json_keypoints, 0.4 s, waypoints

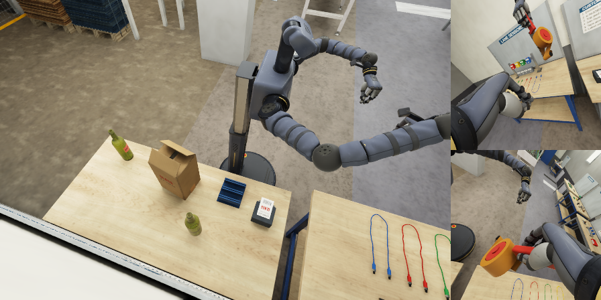R 525 -252 683, -8 2 -100, 21 98 0, 15, tips 18 31 124, 18 63 125, 5 60 124, -13 54 118, -21 32 94. L 511 131 515, 1 -45 -89, -41 81 -41, 0, tips 13 -41 122, 23 -47 124, 6 -50 125, -10 -41 61, -22 -40 55. Base. Camera 71 -909 1320, -16 52 -84, 95 32 1
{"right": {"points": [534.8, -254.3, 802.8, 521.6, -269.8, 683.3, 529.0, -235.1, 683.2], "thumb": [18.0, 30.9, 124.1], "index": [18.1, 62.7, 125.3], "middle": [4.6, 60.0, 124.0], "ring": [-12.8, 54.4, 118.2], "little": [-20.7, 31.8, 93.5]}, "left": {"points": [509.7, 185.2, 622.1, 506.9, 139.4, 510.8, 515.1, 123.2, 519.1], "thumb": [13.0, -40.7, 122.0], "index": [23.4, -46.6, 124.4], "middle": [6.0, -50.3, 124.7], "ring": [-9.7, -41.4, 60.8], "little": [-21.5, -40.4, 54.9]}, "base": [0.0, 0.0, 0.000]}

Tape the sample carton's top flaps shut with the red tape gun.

{"right": {"points": [533.1, -254.1, 804.8, 521.2, -262.5, 685.2, 525.5, -242.1, 685.2], "thumb": [15.3, 71.0, 103.1], "index": [20.0, 38.0, 114.6], "middle": [4.9, 49.3, 119.5], "ring": [-11.8, 48.5, 116.2], "little": [-16.5, 30.0, 90.6]}, "left": {"points": [507.9, 185.4, 622.8, 505.3, 139.5, 511.5, 513.5, 123.3, 519.8], "thumb": [13.3, -43.4, 121.4], "index": [23.8, -49.2, 124.6], "middle": [5.9, -48.7, 124.0], "ring": [-9.8, -41.4, 60.9], "little": [-21.3, -40.3, 54.2]}, "base": [78.0, 0.0, -0.001]}
